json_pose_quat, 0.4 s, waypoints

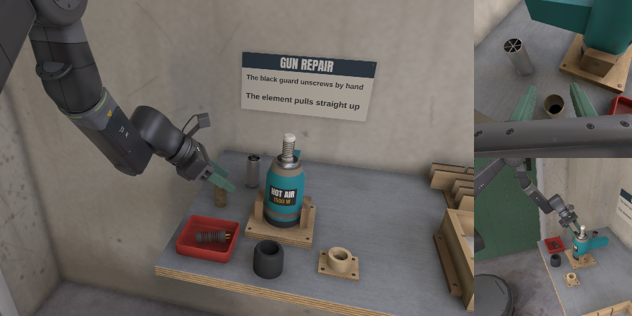R 637 -393 67, 11 -73 -67, -99 -15 0, 50. Camera -99 -324 539, 87 -11 -49, -12 -99 1
{"arm": {"position": [0.637, -0.393, 0.067], "rotation": [0.264, 0.692, -0.597, 0.308], "gripper": 0.050}}

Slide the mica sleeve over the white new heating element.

{"arm": {"position": [0.637, -0.392, 0.033]}}
